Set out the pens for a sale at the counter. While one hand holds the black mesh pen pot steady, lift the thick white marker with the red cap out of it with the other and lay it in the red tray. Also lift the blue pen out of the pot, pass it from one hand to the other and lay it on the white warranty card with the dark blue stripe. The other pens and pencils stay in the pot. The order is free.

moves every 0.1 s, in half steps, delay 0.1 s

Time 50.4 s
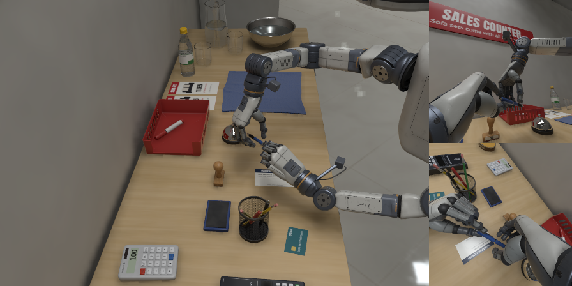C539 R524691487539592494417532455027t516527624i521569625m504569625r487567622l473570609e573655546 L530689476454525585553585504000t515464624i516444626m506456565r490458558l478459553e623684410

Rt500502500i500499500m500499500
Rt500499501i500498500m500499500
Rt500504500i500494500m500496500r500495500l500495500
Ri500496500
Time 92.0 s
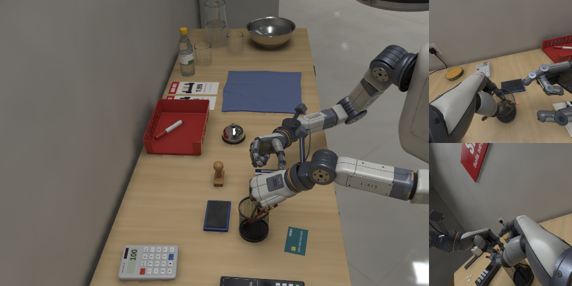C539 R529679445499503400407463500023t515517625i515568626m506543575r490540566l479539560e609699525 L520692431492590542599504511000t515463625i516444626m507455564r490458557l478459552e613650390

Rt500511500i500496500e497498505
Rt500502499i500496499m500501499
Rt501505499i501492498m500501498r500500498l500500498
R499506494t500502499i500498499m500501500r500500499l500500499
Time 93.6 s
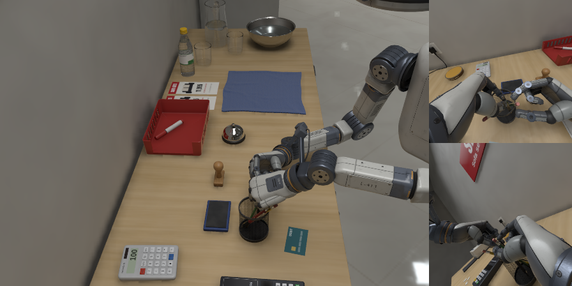C539 R526688438499501400407463501005t515533624i515561626m506544575r490540566l478539560e608703515 L520692430492590542599504512000t515464624i516444626m507455564r490458557l478459552e613650390

Rt500505500i501493500
hold
Rt500504500i501494500
Rt500503499i500496498
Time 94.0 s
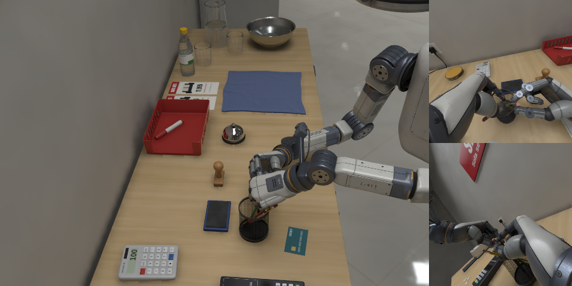C539 R526688438499501400407463501000t515537625i516557627m506544574r490540566l478539560e608703515 L520692430492590542599504512000t515464624i516444626m507455564r490458557l478459552e613650390

Rt500508497i501492496m500500497r500500498l501500498
Rt501512495i502488495r500500497
Ri502489496m500500497l501501497
R498498500500500498500t501512496m500500497r500500497
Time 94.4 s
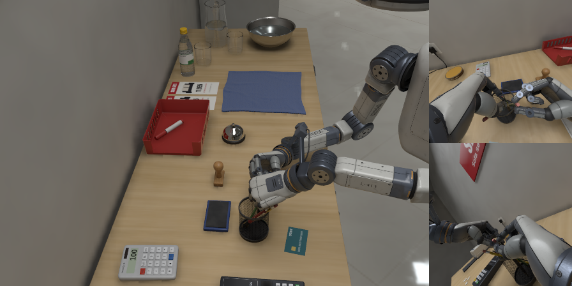C539 R526688438499501400407463501000t515538624i516555625m506544572r490540564l479539558e608703515 L520692430492590542599504512000t514464624i516444626m507455564r490458557l478459552e613650390

R494494501500500492500i502488496m500500497r500500497l501500498
R490492502502498489500m500500497l500500498
R488492500501498487500m500500497r500500497l500500498
R488492500501500487500
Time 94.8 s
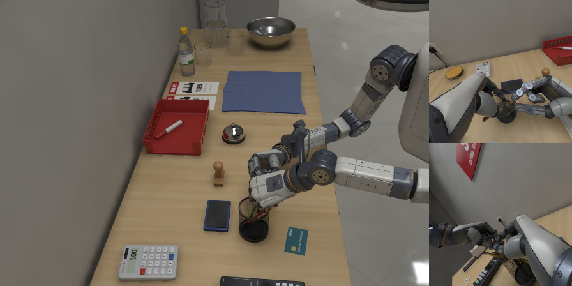C539 R524687438500502400405469499000t515538624i516555626m506544569r490540561l479540555e604700520 L520692430492590542599504512000t515464624i516444626m507455564r490458557l478459552e613650390

R488492500501500487500m500500497r500501497l500501498
R488492500501498487500 Lt502492498
R488492500503498487500m500500497r500501498l500501498
R488492500501498487500
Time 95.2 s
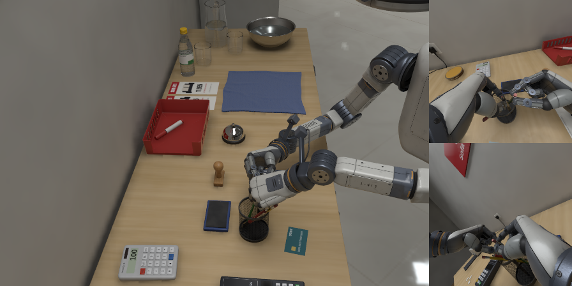C539 R522685438501503400402478498000t515538624i517555626m506544565r490541558l478541553e597695527 L520692430492590542599504512000t515464624i516444626m507455564r490458557l478459552e613650390

R488494502501498487500
R486494503500498488500t502512496m500501498r500501499l500501499
R488496502500498488500
R488498500497498486500
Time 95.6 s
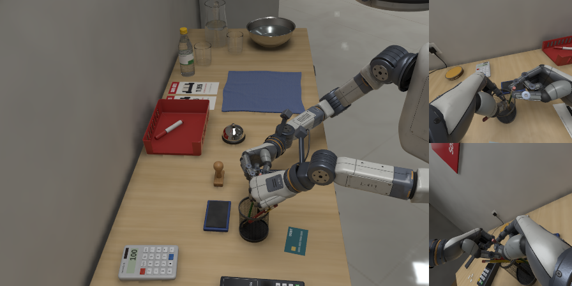C539 R519684438503503400401488497000t515538624i517555626m506545563r490541557l478542552e590690533 L520692430492590542599504512000t515464624i516444626m507455564r490458557l478459552e613650390

R486500503495498487500r499501499
R486502503496498489500
R486502503496496489500
R486502503496496489500
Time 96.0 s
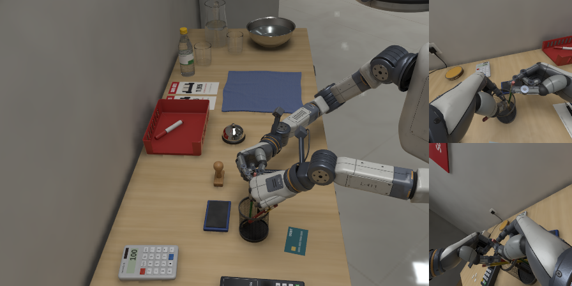C539 R516684439505500400400497495000t515538624i517555626m506545562r490542556l478542551e587688533 L520692430492590542599504512000t515464624i516444626m507455564r490458557l478459552e613650390

R488504502496498491500
R492504500496498493500
hold
hold
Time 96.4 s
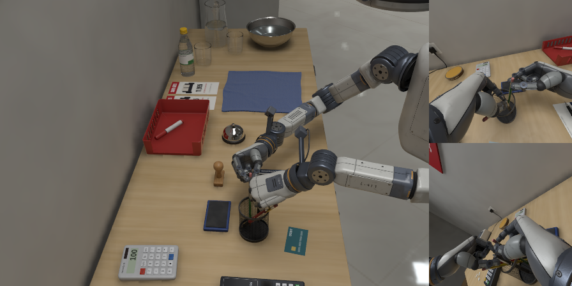C539 R514684439507496400400504493000t515538624i517555626m506545562r490542556l478542551e586688532 L520692430492590542599504512000t515464624i516444626m507455564r490458557l478459552e613650390

hold
hold
R500500502 L502500502498500502500
R500500502500500498500 L503500504493500504500
R500502502 L505500505489500504500
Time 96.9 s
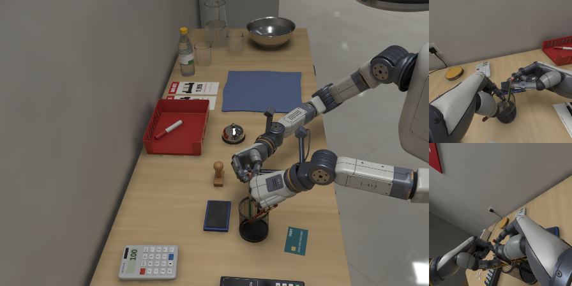C539 R514684439507496400400504493000t515538624i517555626m506545562r490542556l478542551e586687532 L520692431491591541599505511000t515464624i516444626m507455564r490458557l478459552e613649389

R498504502500500498500 L506498507489498506500
R498504502499500496500 L505500505489498506500
R500502500 L506500507489500506500
R500504500500500498500 L506502507487500507500
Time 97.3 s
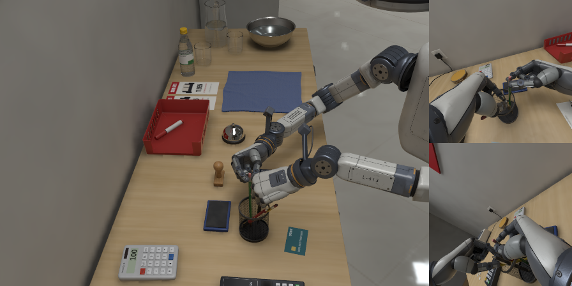C539 R514685440507495400400506493000t515538624i517555626m506545562r490542556l478542551e586687533 L521692432486593533599510512000t515464624i516444626m507455564r490458557l478459552e614648388

R500504502500500498500 L504504507489498506500
R500504502500498498500 L503504505491498506500
R500502500500498498500 L503502504495500503500
L502502500
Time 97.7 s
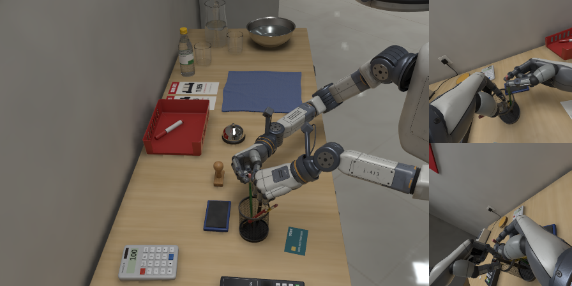C539 R514686440508495400401507492000t515538624i517555626m506545562r490542556l478542551e586687532 L522693433482595526598516511000t515464624i516444626m507455564r490458557l478459552e614648387

hold
hold
R500502502498500500500 L500500502498500500500
Rt503512496i501489496r500501500e504502499 L502502502498500502500
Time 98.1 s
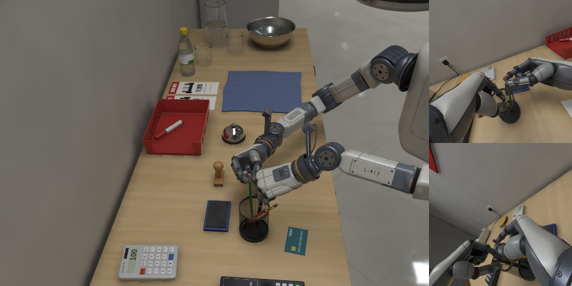C539 R514686440508495400401508492000t515538624i517555626m506545562r490542556l478542551e586688532 L522693433482595525598516511000t515464624i516444626m507455564r490458557l478459552e614648387

R499502504498500498500 L503502504498500502500
R499502504498500498500 L502502502498500502500
hold
Rt501509497i501492497 Lt500494498i501506498
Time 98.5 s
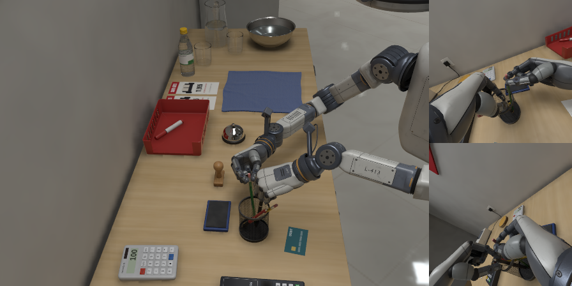C539 R514686441508493401401508491000t516537624i516555626m506545562r490543556l478542551e587688532 L523694433480595524598518511000t515464624i516444626m507455564r490458557l478459552e614648387

Rt500503499i500497499 Lt500498499i500502499
Rt500499500i500501500 Lt500501500i500499500
Rt500497500i499503500 Lt500503500i499497500
Rt500495500i499505500 Lt500505500i499495500
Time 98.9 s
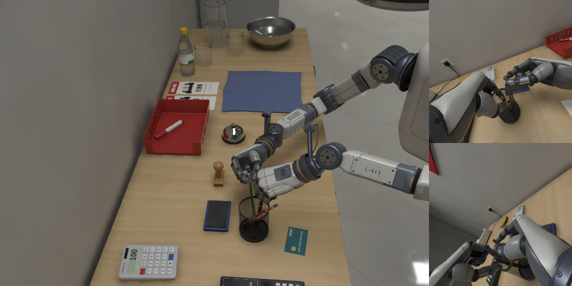C539 R514686441508493401401508492000t516536624i516557626m506545562r490543556l478542551e587688532 L523694433480595524598518511002t515466624i516443626m507455564r490458557l478459552e614648387

Rt500494500i499507500m500499505r500498503l501498503 Lt500506500i499493500m500500502r500501504l501502502
Rt500497500i500505500m500498507r500499503l500499503 Lt500503500i499495500m500503505l501502503
Rm500499504r500498507l500499504 Lm500502505l501502503
Rm500500506r500500504l500499502 Lm500500503r500500502l500500505
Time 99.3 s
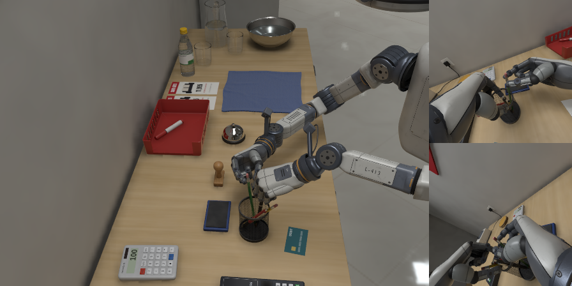C539 R514686441508493401401508491007t515531624i516563626m506544568r490541560l478541554e587688532 L523694433480595524598518511008t515470624i515437626m507458569r490459561l479461555e614648387

Rm500500505r500499503l501498504 Lm500500502r500500502l500500503
Rm500500505r500500502 Lm500500502l500500503
Ri499499500r500500502l501499503 Lr499500502l500500502
Rm500500502r500500502 Lm499500502
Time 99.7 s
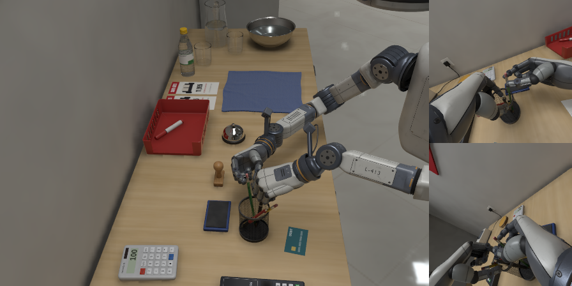C539 R514686441508493401401508491007t516531624i516563626m506544573r490541564l478539558e587688532 L523694433480595524598518511008t515470624i515436626m507457571r490459563l479461559e614648387

Rt499505500i500494500m500500501r500499502l500500502 Lm499500502r500500502
Ri501494500 Lm500500502
Ri501493500 Lm500499502
Rt500504500i501493500 Lr500501501
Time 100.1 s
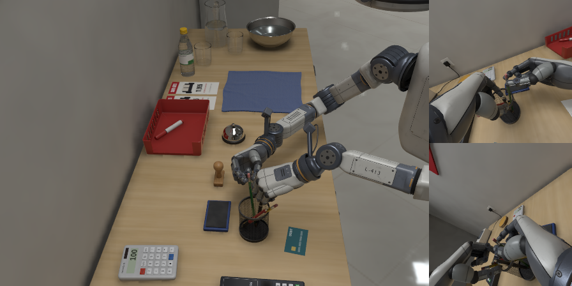C539 R514686441508493401401508491000t515536624i516557626m506544574r490540566l478539560e587688532 L523694433480595524598518511008t515470624i515436626m506457573r490459565l478461560e614648387

Rt500504500i501493499
Rt501503499i501496498l501500499
Rt501506497i501494497m500500497r500501498l501501498
R500498498500502502500r500500497l501500497
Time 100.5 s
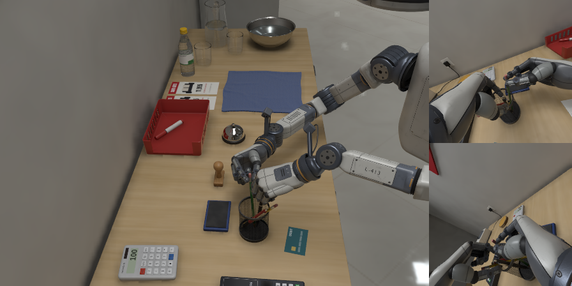C539 R514686441508493401401508491000t515536624i516555626m506544574r490540565l479539559e587688532 L523694433480595524598518511009t515470624i515436626m506457574r490460566l478461560e614648387

R502496498503502504500t501508498i501493498m500500497
R502496498503500505500m500500497r500500497l500500497
R502498500503500505500
R502498500501502506500m500500497r500501497l500501498
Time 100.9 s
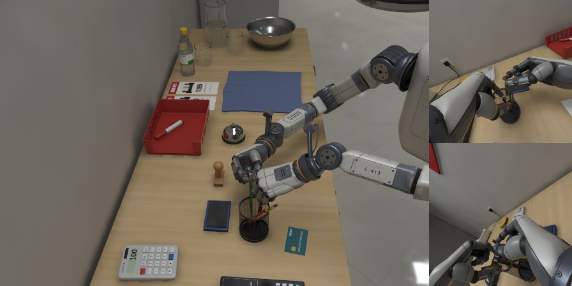C539 R514686440507495400400505492000t515537624i516555626m506544570r490540562l479539556e587688532 L523694433480595524598518511009t515470624i515436626m506457574r490460566l478461560e614648387

R502500498501502506500
Ri501492498m500500497r500501498l500501498
Rt501505499i501494499m500500499r500501499
Rt500502499i500498499r500500501l500500501
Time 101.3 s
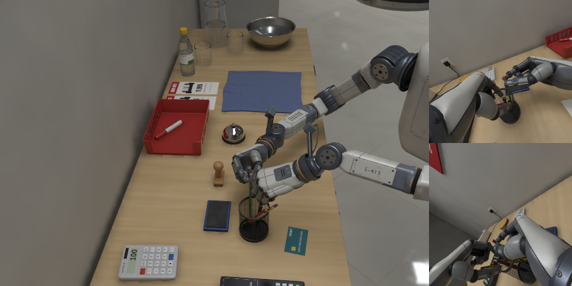C539 R514686440507496400400502493000t515537624i516555626m506544567r490541559l478540554e587689531 L523694433480595524598518511009t515470624i515436626m506457574r490460566l478461560e614648387

Rt500499500i500501500m500500502
Rt500497500i500504500
Rt500495500i499505500m500500501
Rt500494500i499507499m500500502r500500502l500500501
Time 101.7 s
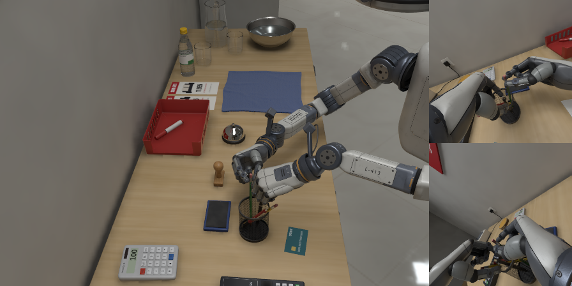C539 R514686440507496400400502493003t515533625i516558626m506544568r490541561l478540555e587689531 L523694433480595524598518511009t515470624i515436626m506457574r490460566l478461560e614648387

Rt500497500i499505499m500499503l500500502
Rm500499504r500500503
Ri500501500l500500502
Rt500501500m500500502r500500502
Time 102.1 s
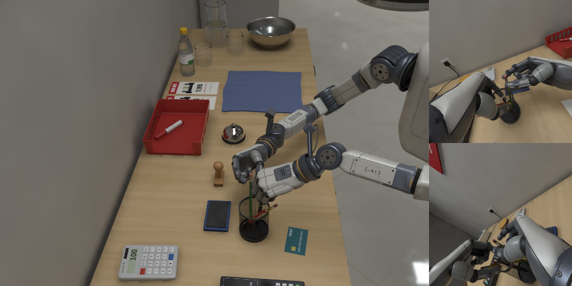C539 R514686440507496400400502493007t515530625i516563625m507543573r490541564l478540558e587689531 L523694433480595524598518511009t515470624i515436626m506457574r490460566l478461560e614648387

Rm500501502r500500502
Rl501500501
hold
L500498500t500501500i500499500
R496500499l500499501 L502488502e498488498
R491500498 L502478502e499480496
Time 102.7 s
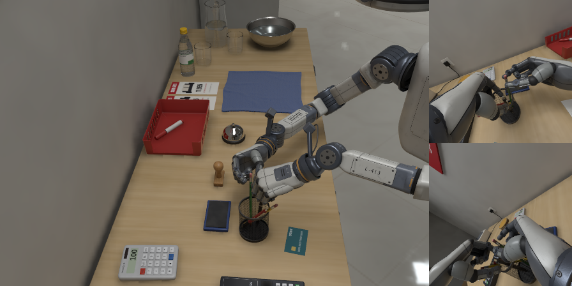C539 R514686440507496400400502493007t515531625i516563625m507544574r490541566l479540559e587689531 L523693433480595524598518511009t515471624i515436626m506457574r490460566l478461560e614647387

R489500498 L504474501
R491500498 L505472503
R491500496 L507468503
R491500496 L510468500
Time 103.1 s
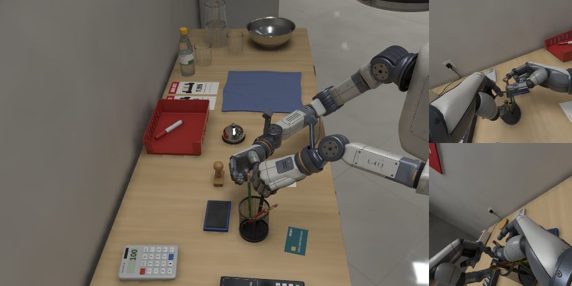C539 R512685439507496400400502493007t515531625i516563625m507544574r490541566l478539560e586689530 L524687434480595524598518511010t515471624i515436626m506457574r490460566l478461560e614644386

R491502498 L520464496
R491502498 L532458489
L550458477
Rt500495500i499505500 L563462467e548474445
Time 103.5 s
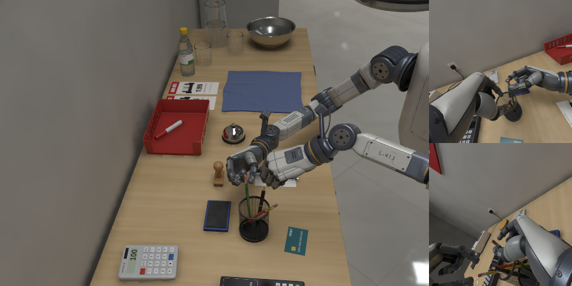C539 R510686439507496400400502493007t515531625i516563625m507544574r490541566l478539560e584689529 L531678431480595524598518511010t515471624i515436626m506457574r490460566l478461560e619639379

R502500500 L573472458
R505498503 L581482455
R502494512 L582490452500500500500
R498490521 L582496450
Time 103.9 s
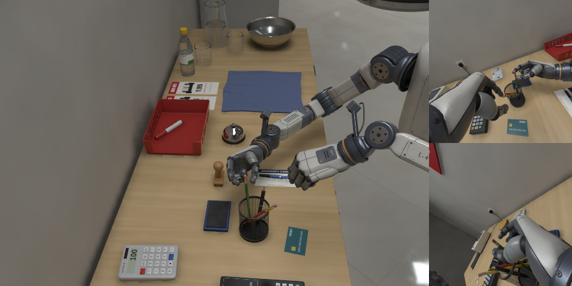C539 R511685440507496400400502493014t515526625i515567625m507544574r490541566l478539560e585689530 L548673421479595524598518511010t515471624i515436626m506457574r490460566l478461560e633637366

R497486527 L580500451e582498454
R496484531 L577504449500502498500e584496462
R495484534 L570506455e580496471
R495484534502498502500t500502500i500498500 L563506460e573502479
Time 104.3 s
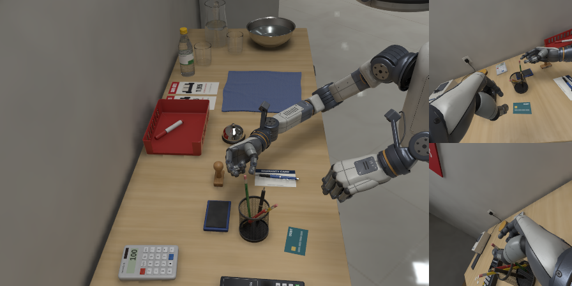C539 R510682445507496400400502493015t515526625i515567625m507544574r490541566l478539560e586687533 L563673412479595524598518511010t515471624i515436626m506457574r490460566l478461560e647637359

R501476522510492508500t501507499i501495499m500500499r500500499l501500499 L549502469
R504470509520484518500t500504500i500496500m499500500r500500501l501500500 L536500478
R506468501530476528500t501505499i501496499m500500499r500499500 L520500488
R509468496537470533500t500499500i500499500m500500501r500500501e453438520
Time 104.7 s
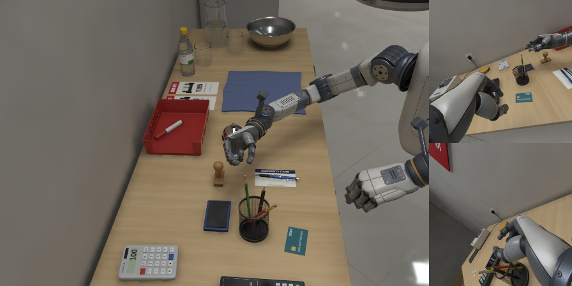C539 R511677449517512402402491482008t515531624i515563625m506544574r490540566l479539559e581678539 L573674406480595524598518511010t515471624i515436626m506457574r490460566l478461560e662637355

R512470489540468537500t500499500e450434514
R515474485541466541500e452436506
R516476480541468542500e454442497
R516478476541468542500e457446490
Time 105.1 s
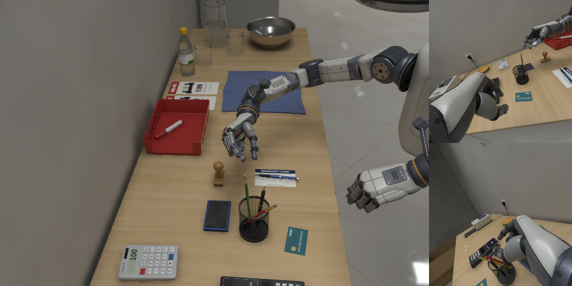C539 R515673447531548418416474453008t515530624i516563625m506544575r490540566l479539560e571664541 L573674406480595524598518511010t515471624i515436626m506457574r490460566l478461560e662637355

R517484474540470543500
R519486472540470545500
R522490469540470543500
R522490467540472545500
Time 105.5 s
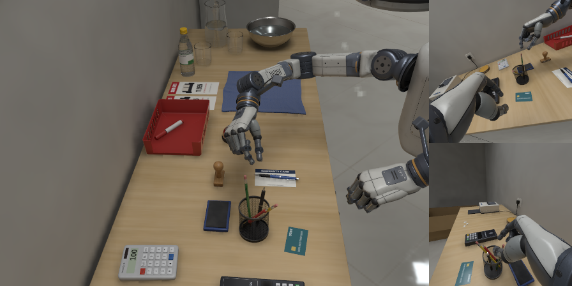C539 R519671442525579445440468427008t515530624i516563625m506544575r490540566l479539560e563657535 L573674406480595524598518511010t515471624i515436626m506457574r490460566l478461560e662637355

R521492465540474545500
R523496463540474545500
R524502458540474547500
R526504456540474547500
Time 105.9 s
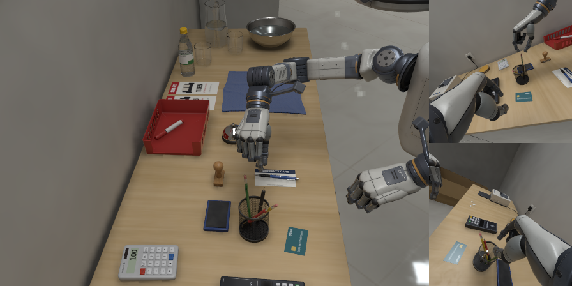C539 R523671435502597476467478408008t515530624i516563625m506544575r490540566l479539560e555657524 L573674406480595524598518511010t515471624i515436626m506457574r490460566l478461560e662637355

R525508454542476546500
R525514454542478546500
R525518452542480546500
R522524450542480546500
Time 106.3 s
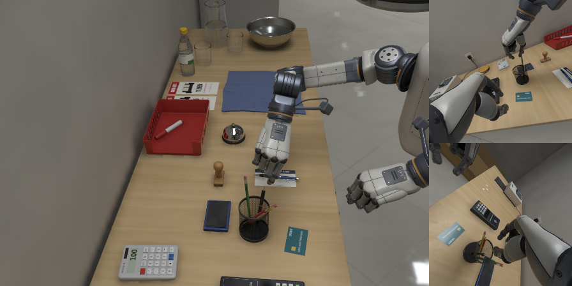C539 R527674426469595505487501401008t515530624i516563625m506544575r490540566l479539560e549656507 L573674406480595524598518511010t515471624i515436626m506457574r490460566l478461560e662637355

R521528453540482543500
R518532459536486535500
R512534471528488529500
R504532481519492521500
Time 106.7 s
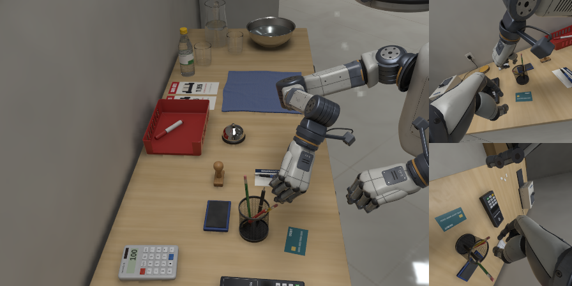C539 R530681418443578524495525403008t515530624i516563625m506544575r490540566l479539560e548656492 L573674406480595524598518511010t515471624i515436626m506457574r490460566l478461560e662637355

R500520490510496510500
R502506498
hold
hold
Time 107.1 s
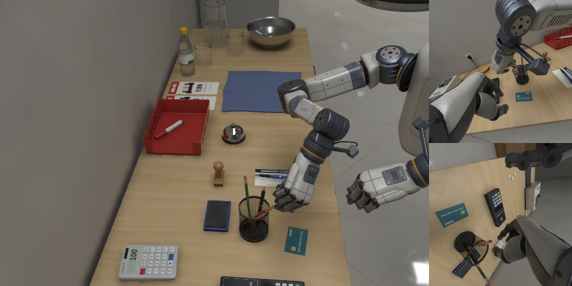C539 R530683417439575526495530405008t515530624i516563625m506544575r490540566l479539560e549656489 L573674406480595524598518511010t515471624i515436626m506457574r490460566l478461560e662637355

R493512504500498500500
R487524505502498498500
R485530507502498498500
R488530509502498498500
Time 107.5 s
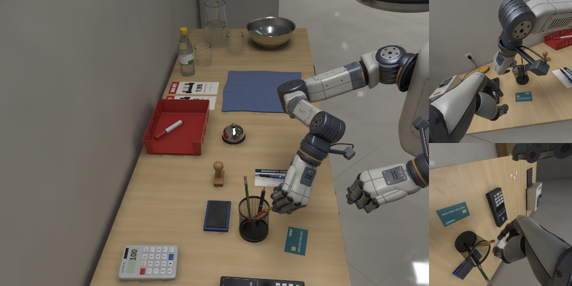C539 R528687418439575526497530405008t515530624i516563625m506544575r490540566l479539560e549658491 L573674406480595524598518511010t515471624i515436626m506457574r490460566l478461560e662637355

R486528509
R486526509500498500500
R487526507500498500500
R488526509
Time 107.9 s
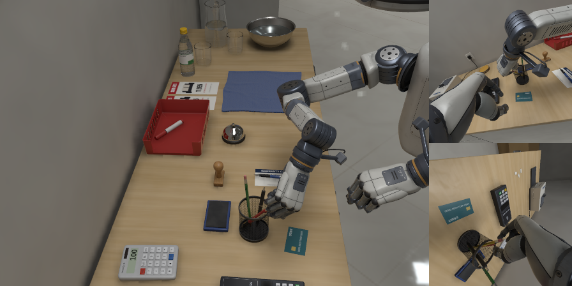C539 R525693419439575526498531405008t515530624i516563625m506544575r490540566l479539560e550660494 L573674406480595524598518511010t515471624i515436626m506457574r490460566l478461560e662637355

R489522506
R491514504
R495508503
hold
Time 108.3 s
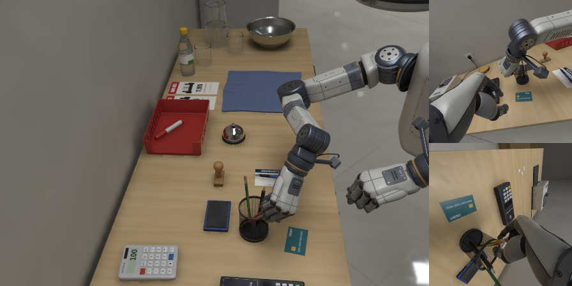C539 R523696421439575526498531405008t515530624i516563625m506544575r490540566l479539560e550661496 L573674406480595524598518511010t515471624i515436626m506457574r490460566l478461560e662637355

hold
Rt500504500i500497500
hold
Rt500504500i500497500
Rt500504500i500496500
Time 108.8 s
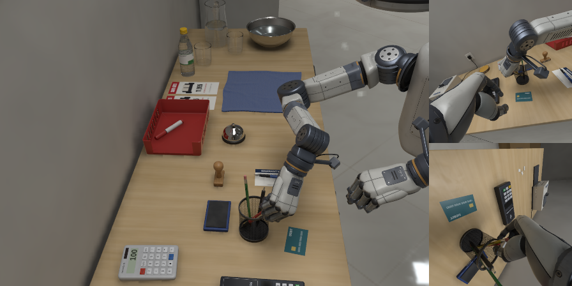C539 R523696421439575526498531405003t515534624i516560625m506544575r490540566l479539560e550661496 L573674406480595524598518511010t515471624i515436626m506457574r490460566l478461560e662637355

Rt500504500
Rt500501500i500501500
Rt500504499i500497499m500500499r500500499l500500499
Rt500506498i501493498m500500497r500500497l500500497
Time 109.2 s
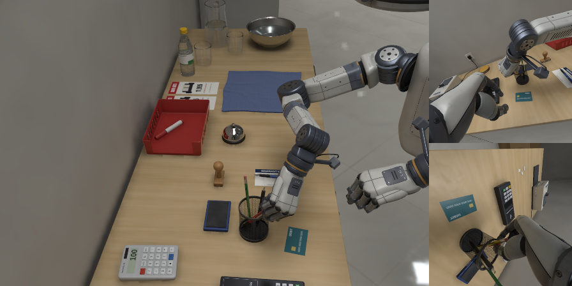C539 R523696421439575526498531405002t515535625i516560625m506544575r490540566l479539559e550661496 L573674406480595524598518511010t515471624i515436626m506457574r490460566l478461560e662637355

Ri501493498
R498496500499500496500t500507498i501493498m500500497r500500497
R494492499498500492500t501507498i501493498m500500497r500500497l501500498
R488488500496498489500m500500497l501501498
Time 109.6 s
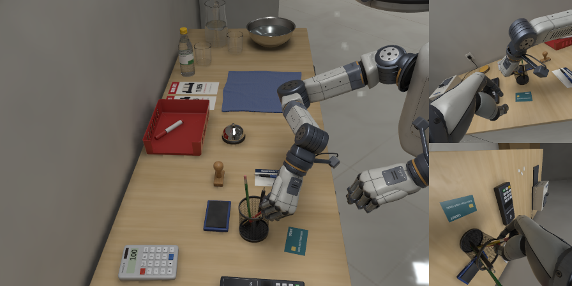C539 R523696421441576525499531405000t515536624i516558625m507544571r490540563l479539557e550661496 L573674406480595524598518511010t515471624i515436626m506457574r490460566l478461560e662637355

R486486501495496485500t501505499i501496499m500500497r500500497l500501498
R486484501496494480500t500503499i500498499m500500497l500501498
R486484501498492478500r499501499
R486486501498488480500i500497499m500500499
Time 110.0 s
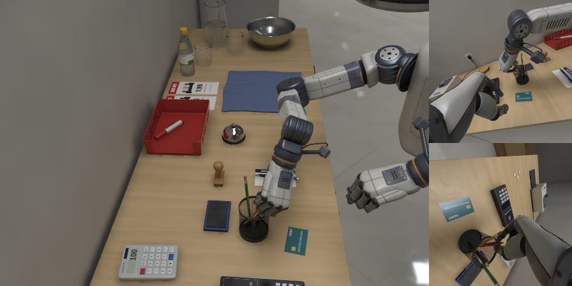C539 R519693421452585521507527404000t515536624i516558625m507544567r490541560l479540554e549658497 L573674406480595524598518511010t515471624i515436626m506457574r490460566l478461560e662637355

R486488501496486480500t501503499l500500501
R488490502498486482500
R488492502498484482500
R488494502498484482500
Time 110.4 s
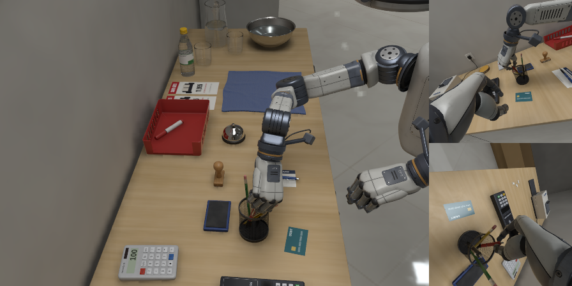C539 R517691421462592514522524405000t516536624i516558625m507544567r490541560l478540555e548657496 L573674406480595524598518511010t515471624i515436626m506457574r490460566l478461560e662637355

R488494502498484482500
R488494502498484482500
R490496502496484482500
R489498504496486482500
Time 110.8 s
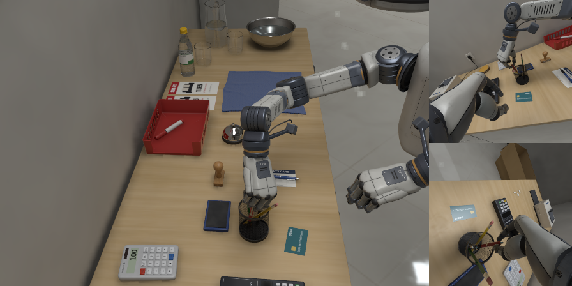C539 R515690421474596509536518408000t516536624i516558625m507544567r490541560l478540555e548655492 L573674406480595524598518511010t515471624i515436626m506457574r490460566l478461560e662637355

R487498505498486482500
R487500505498488482500
R486502503496490480500
R487502505496494482500
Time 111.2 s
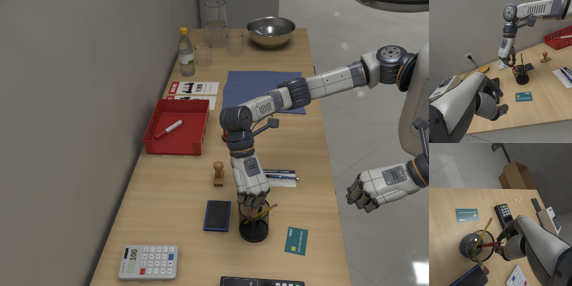C539 R512690422487599505546510412000t516536624i516558625m507544567r490541560l478540555e548652486 L573674406480595524598518511010t515471624i515436626m506457574r490460566l478461560e662637355

R489502504497498484500
R493502504497500486500
R496502501498500490500
R496502503
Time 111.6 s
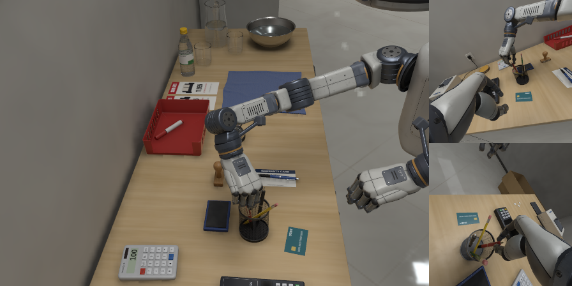C539 R511690423498600502548503412000t516536624i516558625m507544567r490541560l478540555e549649480 L573674406480595524598518511010t515471624i515436626m506457574r490460566l478461560e662637355

R498500500
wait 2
R498502500
R494504501
R494504499
